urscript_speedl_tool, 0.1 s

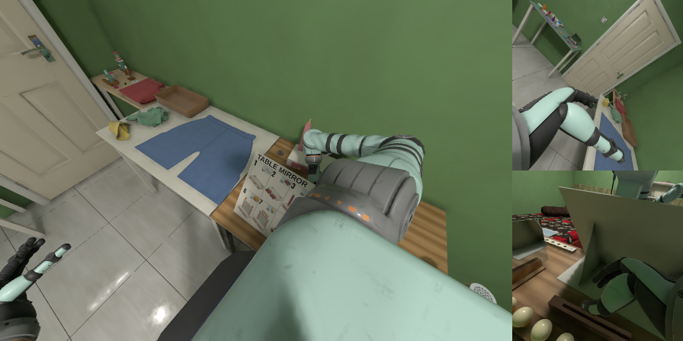R 281 584 362, 48 82 -31, -54 0 -84, 34, tips 13 16 104, 18 62 105, 3 63 106. L -375 350 84, 17 -1 98, 94 -29 -17, 81, tips 13 10 103, 18 -89 104, 3 -89 105. Base. Head -51 50. Camera 713, 3 79 62, 100 -4 0

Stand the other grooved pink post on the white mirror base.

speedl(in_tool([-0.071, 0.007, 0.112, 0.00, 0.00, 0.00]), a=5) # right
rq_move(135) # right
set_thumb([0.000, 0.000, 0.000]) # right
set_index([0.000, 0.000, 0.000]) # right
set_middle([0.000, 0.000, 0.000]) # right
speedl(in_tool([0.000, 0.000, 0.000, 0.00, 0.00, 0.00]), a=5) # left
rq_move(0) # left
set_thumb([0.000, 0.000, 0.000]) # left
set_index([0.000, 0.000, 0.000]) # left
set_middle([0.000, 0.000, 0.000]) # left
set_base([0.000, 0.000, 0.00])
set_head([0.00, 0.00])
